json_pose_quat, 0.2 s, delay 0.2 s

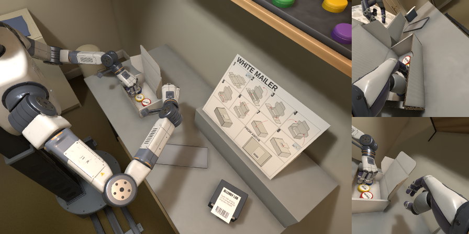R 549 -205 188, 29 46 -84, 47 70 54, 21, tips 15 29 124, 24 65 125, 6 65 125, -10 40 66, -21 39 60. L 468 42 19, 5 -13 -99, -33 93 -14, 3, tips 15 -38 124, 24 -56 126, 7 -56 125, -10 -40 66, -21 -39 59. Base. Camera 192 -782 997, 33 46 -82, 82 -57 0
{"right": {"position": [0.549, -0.205, 0.188], "rotation": [0.077, 0.276, 0.919, 0.272], "gripper": 0.021, "thumb": [0.015, 0.029, 0.124], "index": [0.024, 0.065, 0.125], "middle": [0.006, 0.065, 0.125], "ring": [-0.010, 0.040, 0.066], "little": [-0.021, 0.039, 0.060]}, "left": {"position": [0.468, 0.042, 0.019], "rotation": [0.013, -0.170, 0.983, -0.069], "gripper": 0.003, "thumb": [0.015, -0.038, 0.124], "index": [0.024, -0.056, 0.126], "middle": [0.007, -0.056, 0.125], "ring": [-0.010, -0.040, 0.066], "little": [-0.021, -0.039, 0.059]}, "base": [0.000, 0.000, 0.000]}

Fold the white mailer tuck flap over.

{"right": {"position": [0.548, -0.184, 0.254], "rotation": [0.064, 0.402, 0.896, 0.179]}, "left": {"position": [0.468, 0.042, 0.006], "rotation": [0.010, -0.170, 0.983, -0.068], "gripper": 0.011, "thumb": [0.012, -0.030, 0.126], "index": [0.024, -0.057, 0.125]}}
